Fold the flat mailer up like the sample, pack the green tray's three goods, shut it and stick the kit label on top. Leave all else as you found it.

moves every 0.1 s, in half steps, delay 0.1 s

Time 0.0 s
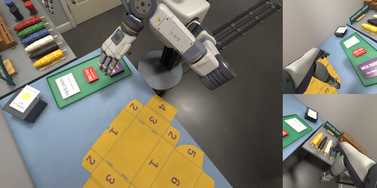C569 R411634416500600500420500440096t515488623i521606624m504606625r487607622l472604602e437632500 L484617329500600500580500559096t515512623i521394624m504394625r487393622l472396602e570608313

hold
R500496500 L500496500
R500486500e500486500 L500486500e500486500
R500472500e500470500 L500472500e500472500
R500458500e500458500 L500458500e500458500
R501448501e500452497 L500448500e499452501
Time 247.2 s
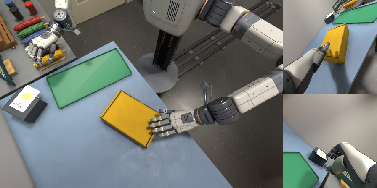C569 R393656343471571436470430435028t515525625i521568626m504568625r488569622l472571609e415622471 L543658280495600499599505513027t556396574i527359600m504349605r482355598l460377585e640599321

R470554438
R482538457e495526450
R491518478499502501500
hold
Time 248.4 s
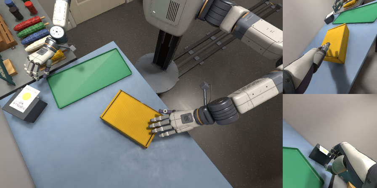C569 R388664334470571436470429436028t515525624i521569626m503568625r488569622l472571609e414628460 L543658280495600500599505513027t556396574i527359600m504349605r482355598l460377585e640599321

R495500483
R490502468
R485504457500502500500
R480502451
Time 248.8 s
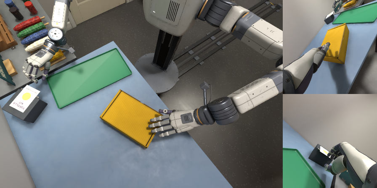C569 R387664329470571436470429436028t515525624i521569626m503568625r488569622l472571609e414629457 L543658280495600499599505513027t556396574i527359600m504349605r482355598l460377585e640599321

R480502451
R481500458
R483500464t500505500i500494500m501495500r500494500l500495500
R487498474
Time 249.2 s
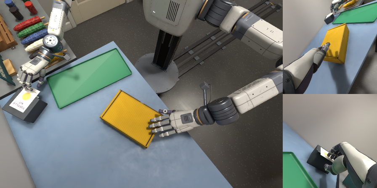C569 R383665320470571436470429436028t515525624i521569626m503568625r488569622l472571609e414631448 L543658280495600499599505513027t556396574i527359600m504349605r482355598l460377585e640599321

R492500483t500505500i500494500m500495500r500494500l500495500
R495500491t499505500i500494500m500495500r500494500l500495500
Ri500494500m500495500r500494500l500495500
Rt500504500i500494500m500495500r500494500l500495500
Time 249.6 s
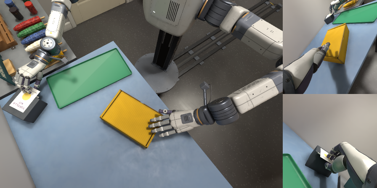C569 R381665317469571436470429436013t515533625i521560626m504560625r488560622l472563609e414632443 L543658280495600499599505513027t556396574i527359600m504349605r482355598l460377585e640599321

Rt500505500i500493500m500499500r500494499l500495500
Rt500505500i500499500r500494499l500495500
Rt500506500m500501500r500494500l500495500
Rt500505498i500494498m500498499l501494500
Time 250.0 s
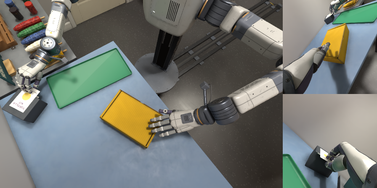C569 R381664317469570436470429436010t515534625i521558626m504559625r487554622l472557609e414632444 L543658280495600499599505513027t556396574i527359600m504349605r482355598l460377585e640599321

Rt501509497i500491498m500497499r500499499
Rr500497499
Rm500498500l500498500
Rr500498499
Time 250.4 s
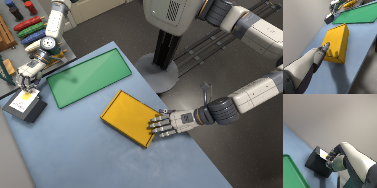C569 R381664317469570436470429437005t515536624i522555626m504557625r487553622l473552609e414632444 L544658280495600499599505513027t556396574i527359600m504349605r482355598l460377585e640599321

Rr501498499
Rt501508497i499493497r501497499
R500506500t501509497i499492497m500498499r501498499
R500502500
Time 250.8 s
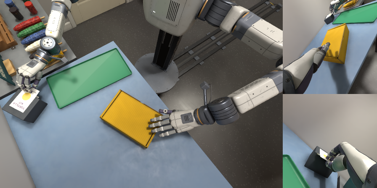C569 R381664317469570436470429437004t515537624i522555626m504556625r488553622l472552609e414632444 L544658280495600499599505513027t556396574i527359600m504349605r482355598l460377585e640599321

R500494500t501510497i499491497e496480501
R500484500t501510497i499490496m500497499
R501470501t501510497i499489496
R503460506i499489496r500497499
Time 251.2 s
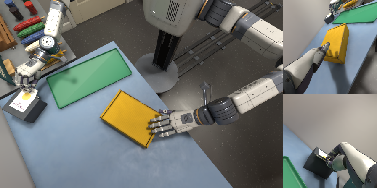C569 R381661317469570436470429436000t515540623i521553626m504554624r488552621l472552609e413628444 L543658280495600500599505513027t556396574i527359600m504349605r482355598l460377585e640599321

R504450510t501509497r500499500
R505442512i499492497m500498499l500499500
R506440513i499493497m500497499
R508436517
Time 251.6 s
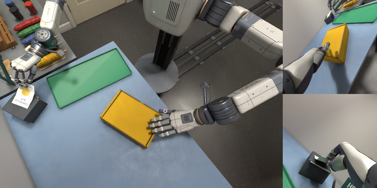C569 R382651319469570436470429436000t515541623i521551625m504555624r488551621l472551609e412623446 L543658280495600499599505513027t556396574i527359600m504349605r482355598l460377585e640599321

R514434528t501509497i499492497
R522428545
R538442539499492499500
R562468511499476499500m501496498e500478527
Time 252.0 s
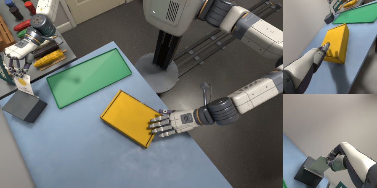C569 R385638325469570436470429436000t515541623i521551625m504554624r488551621l472551609e412615453 L543658280495600500599505513027t556396574i527359600m504349605r482355598l460377585e640599321

R580492484496464498500e500494506
R586500473496458498500
R583502473496460498500
R585496474496460498500
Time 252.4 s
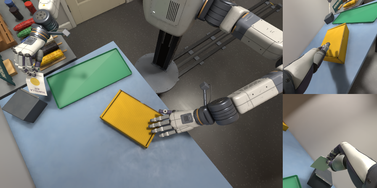C569 R404635322489569428487427432000t515541623i521551625m505554624r488551621l472551609e412613455 L543658280495600500599505513027t556396574i527359600m504349605r482355598l460377585e640599321

R586498476496460498500
R586498473496458498500
R583498473494458497500
R583498473494460497500
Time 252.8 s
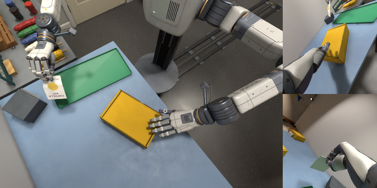C569 R422635317510567426505425434000t515541623i521551625m505554624r488551621l472551609e412615450 L543658280495600500599505513027t556396574i527359600m504349605r482355598l460377585e640599321

R585498474494460500500
R586498473494460500500
R585498471496458498500
R585498471496460498500
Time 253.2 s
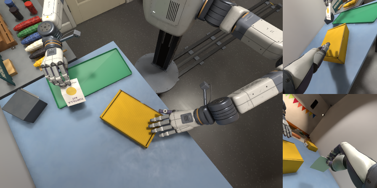C569 R440634312531564430522423440000t515541623i521551625m505554624r488551621l472551609e412617440 L543658280495600499599505513027t556396574i527359600m504349605r482355598l460377585e640599321

R585500471496460498500
R585498471494460497500
R585498471494460497500
R586498470496460498500
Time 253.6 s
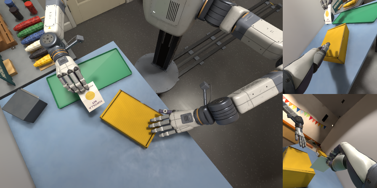C569 R455634307548561438535421450000t515541623i521551625m505554624r488551621l472551609e414618430 L543658280495600499599505513027t556396574i527359600m504349605r482355598l460377585e640599321

R588500469496460498500
R594500463496462498500
R597506455496470498500
R599512448497480500500t501508498m500495498
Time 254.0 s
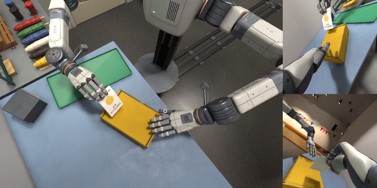C569 R476634300565559452547419464000t515541623i521551625m505554624r488551621l472551609e422620409 L543658280495600499599505513027t556396574i527359600m504349605r482355598l460377585e640599321

R597518444
R595520444
R577518451
R554514464t501510497i499491497l500499500
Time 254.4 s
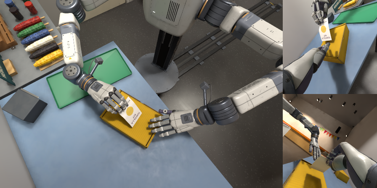C569 R494637290567559455548419467000t515540624i521551625m504553624r488551621l472551609e430623398 L543658280495600499599505513027t556396574i527359600m504349605r482355598l460377585e640599321

R529508482
R512504492
hold
hold
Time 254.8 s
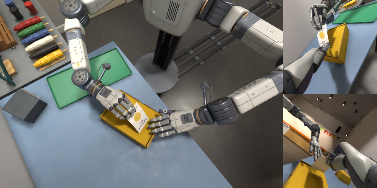C569 R499639287567559454548419467000t514540624i520551626m504553624r488551621l472550609e435624392 L543658280495600499599505513027t556396574i527359600m504349605r482355598l460377585e640599321

hold
R499504501500498500500
R499510501
R496522501
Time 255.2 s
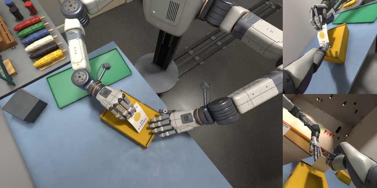C569 R499639287567559455548419467000t514540624i520551626m504553624r488551621l472550609e435625392 L543658280495600500599505513027t556396574i527359600m504349605r482355598l460377585e640599321

R494532500
R490536504500498500500
R487536506m500495497l500499500 L497500503
R483536511 L484504512
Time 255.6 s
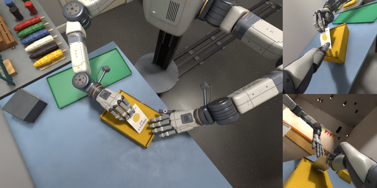C569 R497646287568559455549419467000t514540624i520551626m504553624r488551621l472550609e435629393 L543658280495600500599505514027t556396574i527359600m504349605r482355598l460377585e640599321

R481534512 L469506520500498500500
R480532513 L465512524
R481530512 L468516521
R487520509 L478522515
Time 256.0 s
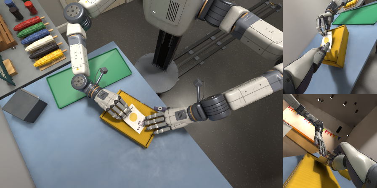C569 R493653290568559455549419467000t514540624i520551626m504552624r488551621l472549609e434632395 L537660284496600500599504514027t556396574i527359600m504349605r482355598l460377585e637598319

R491514505 L484526509
L491534505
L497540503
L500540500
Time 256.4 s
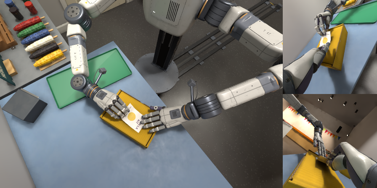C569 R492655291568559455549419467000t514540624i520551626m504552624r488551621l472549609e434633396 L535666285495600500599505514027t556396574i527359600m504349605r482355598l460377585e635599317

Rt501508497i500493497m500497498 L500536500
Rt500503499i500498499m500499500 L500524500m500499499e494500497
Rt500499500i500501500m500502500r500501500l500501500 Li500498497
Rt500497500i500503500m500504500r500504500l500504500 Lm499504504
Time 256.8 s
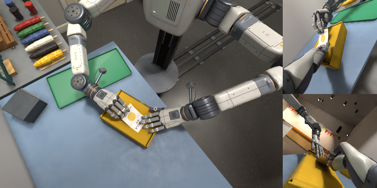C569 R492654291567559455549419467000t514540624i521551626m504552624r488551621l472549609e434633396 L535670285493600499599508515030t556396574i527358599m505344599r482355598l460377585e635601317

Rt501495500i500506500m500506500r500506500l499505500 L500512500i500499497m499504503
Rt501487500i500516501m500511501r500510500l500517500 Li500498497m499503503
Rt502486500i500513500r500509500 Lm499504503
Rt502487500i500508500r500509501l501509500 Li501499497m499503502
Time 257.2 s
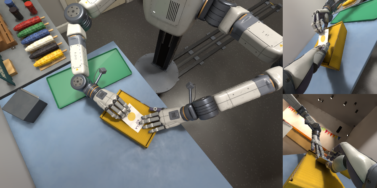C569 R492655291567559455549419467020t514529624i521564626m504563624r488560621l472563610e434633396 L535671285492600499599508514030t556396574i526357598m504344598r482355597l460377585e635601317

Rm500503501l501505500 Li501499496m499503503
Rt503496500 Lm499504505
Rt503499500 L499504501i500502499
Rt503501500 L490486507i500499497m499505507
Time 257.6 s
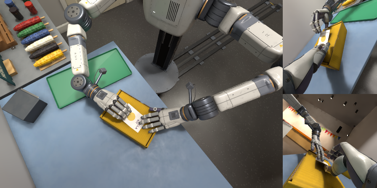C569 R493655291568559455549419468029t514522624i521565626m504565625r488565622l473567609e434633396 L535671285493600499599508514031t556396574i527357595m504344597r482354596l460377585e635601317

Rt502502500 L478470515i500499501m500505507
Rt501503500 L469478520i500498500m500505506
Rt500503500 L469500520i500500502m501501502
Rt500503500 L481524512i500502502m500499499e485512489
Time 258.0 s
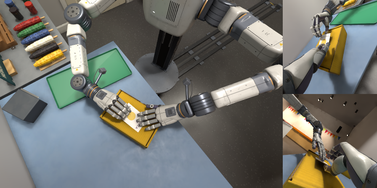C569 R492655291568559455549419467026t517524624i521565626m504565625r488565622l473567609e434633396 L530668289495600499599505514029t556396574i527355595m504349604r482355598l460377585e631598315

Rt499503500 L491532505m501498498
R496502504t499503500 L499526501m501499499
R488502508 Li500501501
R472502514t501503500 Lr500501501
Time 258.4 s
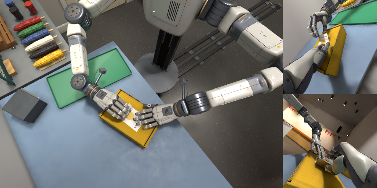C569 R492655291567559455549419467026t514525625i521565626m504565625r488565622l473567609e433633397 L528671289493600499599507514031t556396574i527356596m505343597r483354596l460377585e630601315

R461498522t501504499 Li499501502
R449486530t501505499 Lm499505506r499502503
R442472534 Li499501502r499503503
R440458535t500505499 Lm498506507r499503504
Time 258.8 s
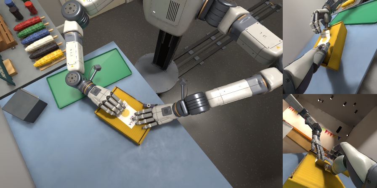C569 R485654296568559455549419467024t516526625i521565626m504565625r488565622l473567609e430633400 L528671289493600499599507514032t556396574i527355595m506342596r483353595l460377585e630601315

R442454537501502501500t499497499i500506499m500506500r499507500l500507500 L503504500m498507508r499502502
R447448543504508504500t499481500i500518500m500516501r500514500l499518500 L494486505m498507508r500503503
R454444550507514507500t500464499i500529500m500529500r500523501l500524498 L484468512r500502503
R456442556509518510500t501457497i500534499m500529502r500534500l499526495 L474476519m499506507
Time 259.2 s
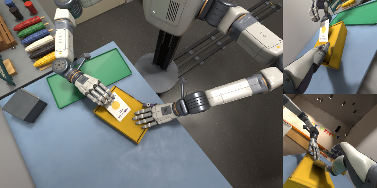C569 R472643305564561453549421463053t515513625i521582626m504580626r488579622l472584610e420624414 L526668290494600499599506514028t556396574i526357597m503348604r482356599l460377585e629599314

R456440559509520510500t502467495m500524500r500525500l501517494 L471498518m500501501r500499499
R458442555509520510500t503479494m500515499r500517498l501510496 L478522512m501498498r500499498
R464448549508518509500t501490496r500506499l500506497 L490534504m501497496r500498497
R471460537507514507500t502496498 L499526501m501498498r500497497
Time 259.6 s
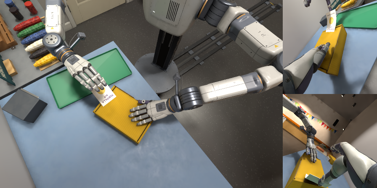C569 R464632316552569449549427452096t518478619i521605624m504605626r488605622l472602604e414612430 L522669293494600499599506514030t556396574i526357597m504346601r482357600l460377585e625599313

R482474525504508504500t501501500l499503499 L500514503r500499498
R490490509t499504502l500501499 L490492507m501501502r500500499e487484498
Rt499506503 L477472513i501500499r501501501
R497502500500500500500t498507503 L468480518m501502503r501500500
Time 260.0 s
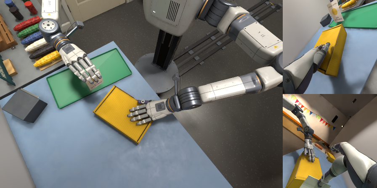C569 R461629319549570449548429449096t518479620i521605624m504606625r488607622l472602603e413609434 L521669294494600499599506515030t556396574i526357597m504345600r482355597l460377585e625599313

Rt498506502 L469500520i500500499
Rt497506502 L481522515500500500500
L491530505r499500500
R500500497t498503501 L499522501m500500499
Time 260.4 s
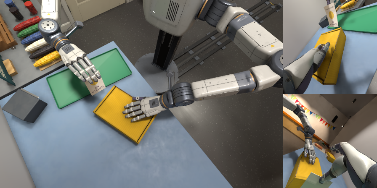C569 R461629319549570448548429449096t515487623i521605624m504606625r488607622l473601604e413609434 L516669297495600499599505515030t556396574i527357596m504345600r483355598l460377585e620596311

Rt499502500 L503510500m500501501
L506486497m500503503r500501501
Rt500501500 L513462491m500503504
Rt501500500 L535442476m500504505e537484517
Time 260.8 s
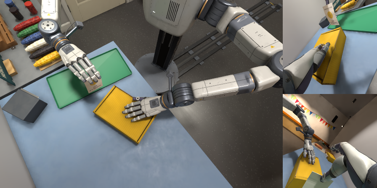C569 R461629319549570449548429449096t514490623i521605624m504606625r488607622l473601604e413609434 L517668296494600499599506514030t556396574i526357596m504346600r482355598l460377585e621597311

Rt501499500 L557436464m500501502
Rt501499499 L573438461500498500500
Rt501499499 L578442464501496499500
L585448474501492499500
